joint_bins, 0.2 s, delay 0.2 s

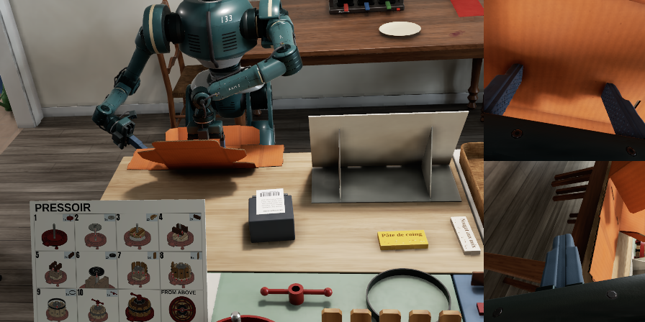R joints -21 33 15 111 94 -67 17, 361 -252 -17, 42 78 -46, 21 41 89, 0. L joints 87 14 -103 86 83 -74 75, 475 10 16, 9 0 -100, 0 100 0, 90. Torso joints 323. Base. Camera 2120 410 1021, -84 -15 -52, -11 99 -9

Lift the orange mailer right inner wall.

134 141 130 147 122 123 160 0 128 128 128 128 128 128 128 210 128 128 128 128
